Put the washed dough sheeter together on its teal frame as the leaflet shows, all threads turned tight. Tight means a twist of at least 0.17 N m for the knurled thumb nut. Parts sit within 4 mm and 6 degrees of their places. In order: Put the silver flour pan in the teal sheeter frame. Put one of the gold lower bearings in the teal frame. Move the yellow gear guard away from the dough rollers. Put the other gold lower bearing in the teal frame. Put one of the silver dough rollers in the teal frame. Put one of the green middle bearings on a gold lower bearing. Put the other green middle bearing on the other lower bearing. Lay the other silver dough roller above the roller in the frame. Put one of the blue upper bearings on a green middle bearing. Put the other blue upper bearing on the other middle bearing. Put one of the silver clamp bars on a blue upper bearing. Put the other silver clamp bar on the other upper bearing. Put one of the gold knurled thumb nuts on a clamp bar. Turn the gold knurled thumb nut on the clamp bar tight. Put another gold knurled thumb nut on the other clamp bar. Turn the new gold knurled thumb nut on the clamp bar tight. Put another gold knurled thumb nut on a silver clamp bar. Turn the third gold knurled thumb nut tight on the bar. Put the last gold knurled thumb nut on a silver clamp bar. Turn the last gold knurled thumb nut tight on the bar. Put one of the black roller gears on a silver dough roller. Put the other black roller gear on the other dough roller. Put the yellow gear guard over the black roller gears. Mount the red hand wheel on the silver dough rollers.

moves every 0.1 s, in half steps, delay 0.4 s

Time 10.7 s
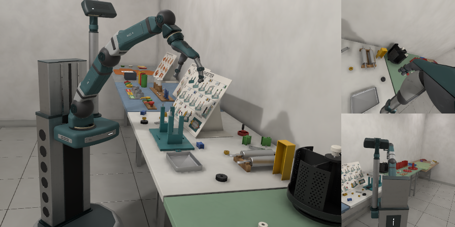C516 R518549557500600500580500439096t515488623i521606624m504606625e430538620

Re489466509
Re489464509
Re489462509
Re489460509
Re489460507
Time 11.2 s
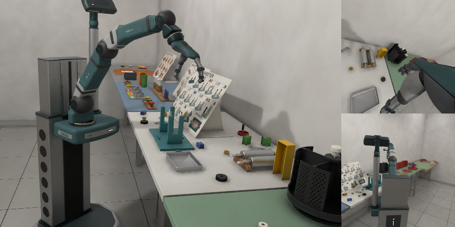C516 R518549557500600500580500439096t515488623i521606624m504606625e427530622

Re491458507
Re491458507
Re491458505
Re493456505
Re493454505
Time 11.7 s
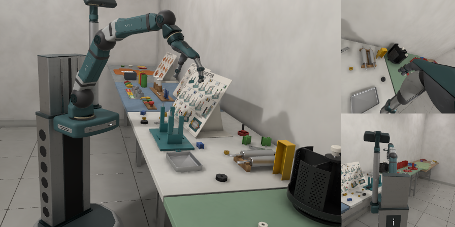C516 R518549557500600500580500439096t515488623i521606624m504606625e424519624

Re496454503
Re496456503
Re498458502
Re498458502
Re498458500
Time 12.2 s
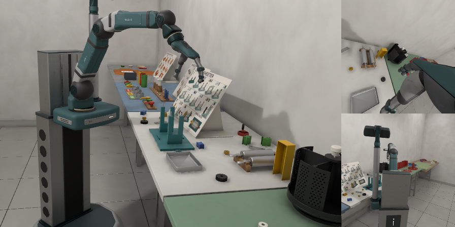C516 R518549557500600500580500439096t515488623i521606624m504606625e422507626

Re500458500
Re500460500
Re502460498
Re502460498
Re502460498
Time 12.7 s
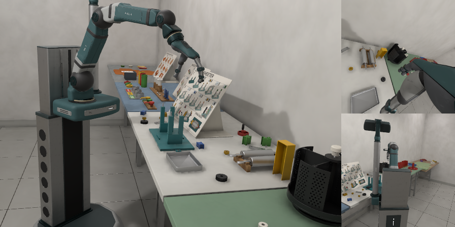C516 R518549557500600500580500439096t515488623i521606624m504606625e422495626

Re504462497
Re504462497
Re504462497
Re504462497
Re507464495
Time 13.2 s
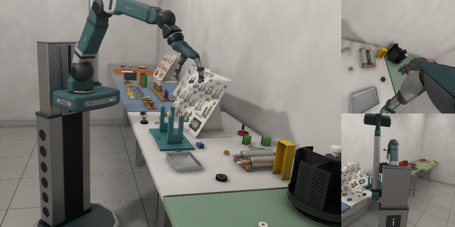C516 R518549557500600500580500439096t515488623i521606624m504606625e423484625

Re507464495
Re507464495
Re509464493
Re509464493
Re509466493
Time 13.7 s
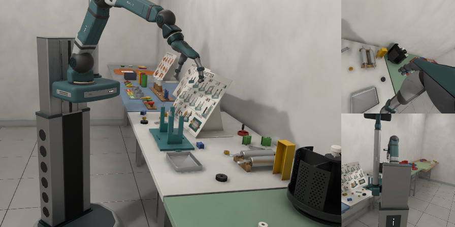C516 R518549557500600500580500439096t515488623i521606624m504606625e424474624

Re509468493
Re509468493
Re509468493
Re511468491
Re511468491
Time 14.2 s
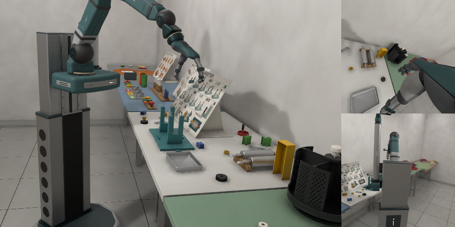C516 R518549557500600500580500439096t515488623i521606624m504606625e427465622

Re509472493
Re509478493
Re507480495
R500498500e507482495
Re507484495
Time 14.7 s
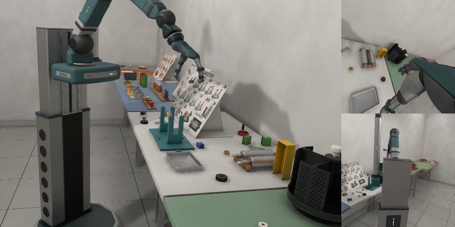C516 R518549557500600500580500439096t515488623i521606624m504606625e430456620

Re504486497
R500498500e504488497
Re504490497
hold
Re502492498
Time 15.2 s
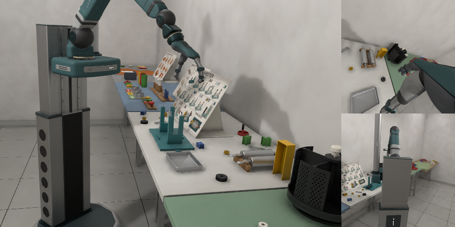C516 R518549557500600500580500439096t515488623i521606624m504606625e432452618

hold
hold
hold
hold
hold
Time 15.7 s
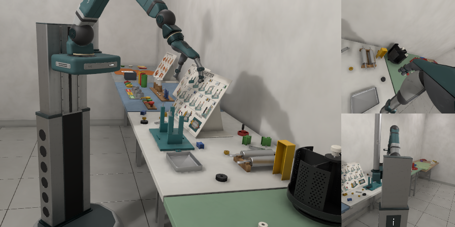C516 R518549557500600500580500439096t515488623i521606624m504606625e433449618

Rt500497499i500504498m500502499
Rt500489495i500513493m500508495
Rt500482490i500517490m500516490
Rt500481486i500520485m500518487
Rt501486488i500516487m500512491
Rm500509492
Rt499497497i500504495
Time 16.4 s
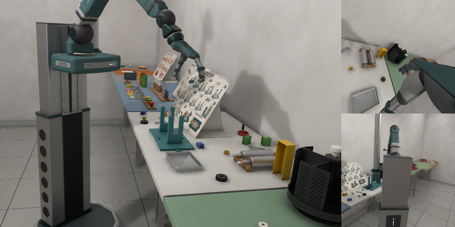C516 R518549557500600500580500439096t515477618i521614621m504614620e433450618

Rt499499498
R500500502t500504503i500492506m500494505
R504506521498494500500t500512510i500489510m500489510
R509516543496488502500t500511509i500489509m500489509
R512524566496480503500t500509507i500494504m500495504
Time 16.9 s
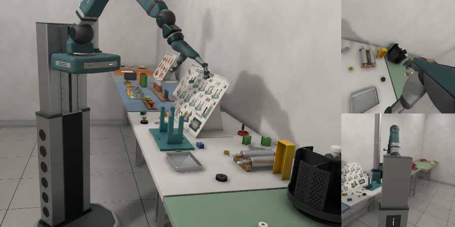C516 R518549557500600500580500439096t515464607i521629607m504630608e433450618

R516528583494476503500t500503503i500497502m500499500
R515532594492474501500t500502500i500493503m500497500
R510534600492472501500t500497498i500499501m500497502
R506536599492472501500t500500499m500498502
R504536599492470501500t500503502i500499501m500501500
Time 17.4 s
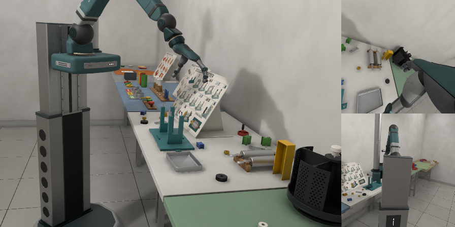C516 R520554570498600496587499451096t515477617i521617617m504619618e434448622

R502536601492470503500t500513505i500491503m500497501
R498538602492470501500t500501501i500500499m500501500
R492538602492470501500t500497499i500504498m500500501
R488538601492470501500m500501500
R484538601492470499500
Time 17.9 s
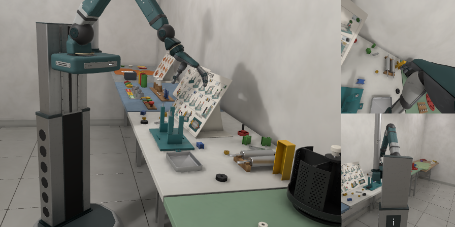C516 R521563597499599487597497477096t515480619i521612620m504616619e437447630

R480538600490468499500
R476540598490468501500
R472542597490468501500
R466540595490468499500
R463540592490468497500
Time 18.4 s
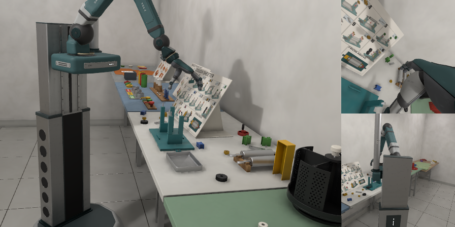C516 R517574623505597478600496507096t515478618i521616618m504616619e440448639

R459542592490466497500
R455542589490466497500
R451542585490466497500
R450540579490468497500
R449538570490470497500
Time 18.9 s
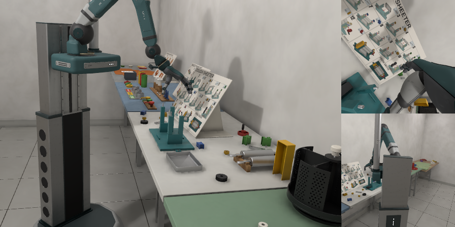C516 R508585647515595471593497537096t515478618i521616618m504617619e446452649

R452536563492472497500
R460528550494478497500
R472520535496484498500
R483510520498490500500
R493504507
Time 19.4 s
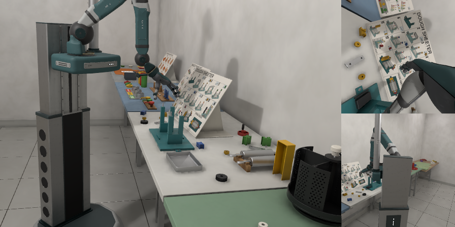C516 R496596666527591468577499563096t515478618i521616618m504617619e453459660

R498500502500500500500
R500500500
hold
B504500494
B511500484
B519500472
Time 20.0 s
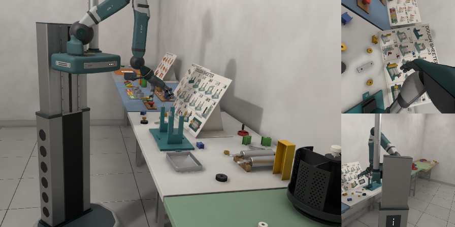C516 R492598671530590468572500569096t515478618i521616618m504617619e454461664

B526499461
B533498450
R500500498 B539498443
R500500496 B544498438
B548497431
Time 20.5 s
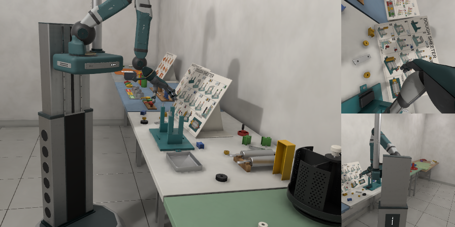C516 R498598657528590466577500563096t515478618i521616618m504617619e460461654

B551496425
B552496423
B552496425
B552496426
B550496428
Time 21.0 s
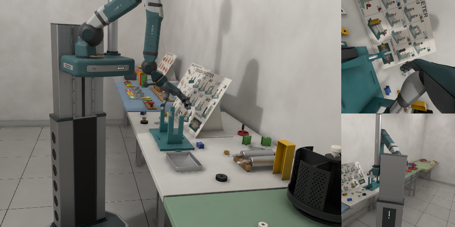C516 R512598610518590460591500542096t515478618i521616618m504617619e474461616

B547497433
B542497440
B537498446
B531498456
B524499466
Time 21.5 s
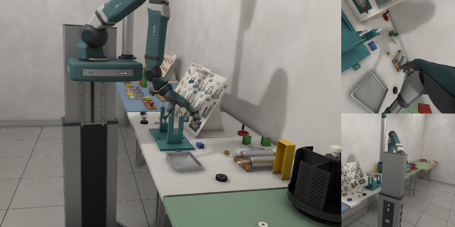C516 R513598555506590457599500515096t515478618i521616618m504617619e478461572

R500498502 B516499477
R500498504 B508499487
hold
R500500504
hold
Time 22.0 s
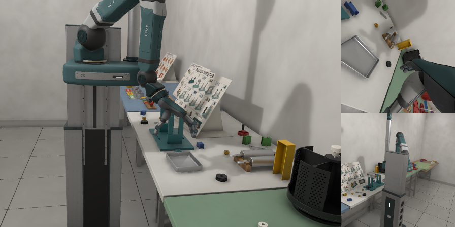C516 R507598525500590456600500499096t515478618i521616618m504617619e475461547

R500500498
hold
hold
hold
R508512513500496500500 B500500500
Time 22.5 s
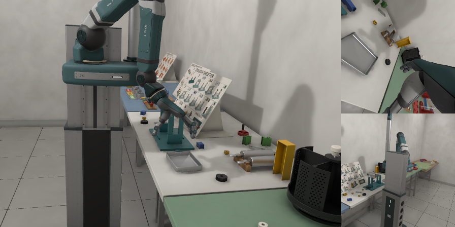C516 R506598525499590456600500499096t515478618i521616618m504617619e475461547

R519526528500490500500
R527538544500486500500
R531546558500482500500
R528552568500480500500
R525554574500478500500
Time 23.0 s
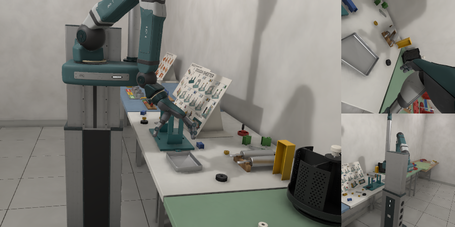C516 R508601528501590456600500502096t515478618i521616618m504617619e478464547

R524552571500480500500
R520546565500482498500
R514536554502486498500
R509526539502490500500
R506514521
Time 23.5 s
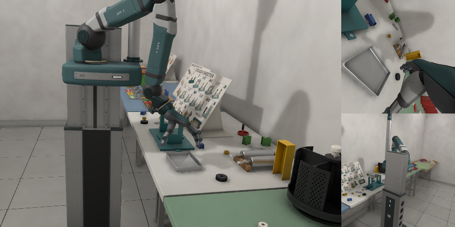C516 R516615545508590457598501520096t515478618i521616618m504617619e491478555

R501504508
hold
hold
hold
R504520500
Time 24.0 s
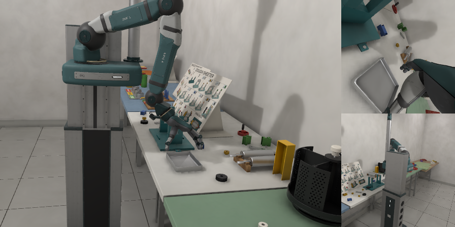C516 R518621553512590458596500528096t515478618i521616618m504617619e496484561

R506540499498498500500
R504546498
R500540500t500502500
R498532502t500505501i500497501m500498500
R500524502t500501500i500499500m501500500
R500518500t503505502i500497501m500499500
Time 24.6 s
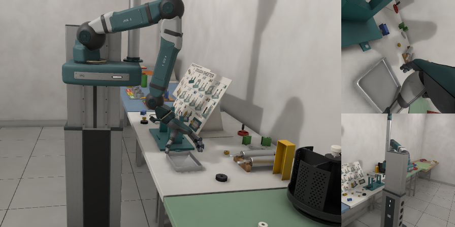C516 R519627553512590458596500529096t515478618i521616618m504617619e499491560

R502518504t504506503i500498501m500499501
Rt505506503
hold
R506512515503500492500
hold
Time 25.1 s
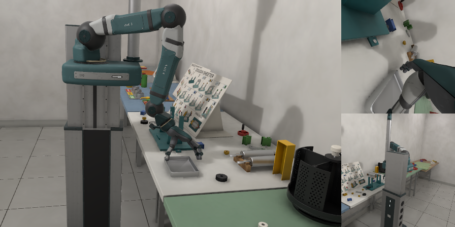C516 R518632552510590457596503529096t509479617i521613619m504616619e499495559

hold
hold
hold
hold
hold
